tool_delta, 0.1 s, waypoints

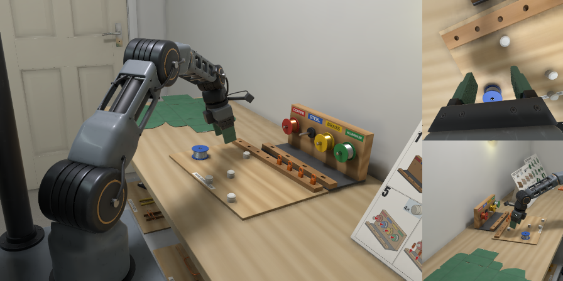R 53 432 1149, 26 96 8, 35 -2 -94, 66. Base. Camera 1314, 1 37 93, 100 -2 0

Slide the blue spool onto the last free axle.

R476496492501480500500 B500500500
